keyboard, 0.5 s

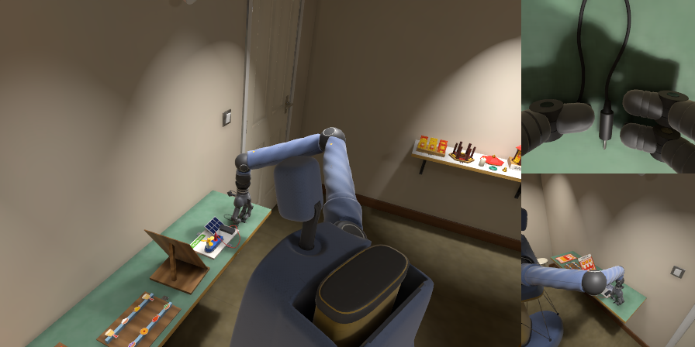R -27 1161 1559, 0 100 0, 50 0 87, 21, tips 0 -23 159, 15 21 160, -15 21 160. Base. Camera 1950, 3 49 87, 100 -7 0

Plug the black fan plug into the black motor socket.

> f6 x3 thumb 0 2 0 index 0 -2 0 middle 0 -3 0
